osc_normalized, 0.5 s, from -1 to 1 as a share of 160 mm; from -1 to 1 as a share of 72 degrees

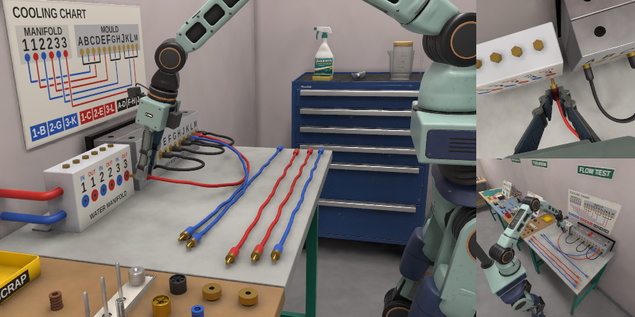R 699 146 76, 32 -1 -95, 0 -100 1, 16. Base. Camera 185 1081 398, 28 -92 -28, -96 -28 -3

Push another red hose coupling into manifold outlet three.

[0.087, -0.006, 0.002, 0.002, -0.011, -0.007, 1.00, 0.000, 0.000, 0.000]
